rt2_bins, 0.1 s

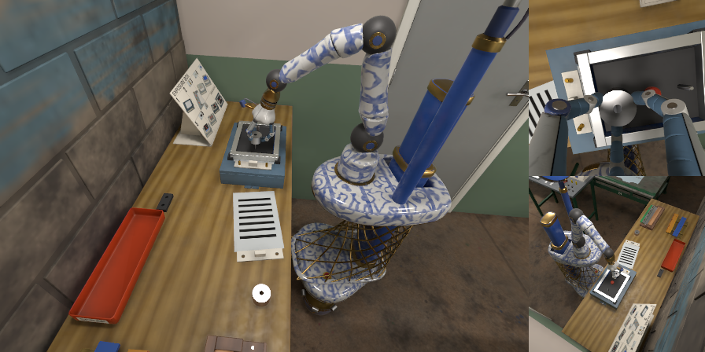R 455 -135 998, 27 -9 -96, -73 -67 -14, 44, tips 0 -29 145, 27 15 146, -26 15 145. Base. Camera 499 760 1612, -7 -73 -68, -100 6 3

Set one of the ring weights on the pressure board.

0 128 128 126 128 128 128 203 128 128 128 128 128 128 128 128 128 128 128 128
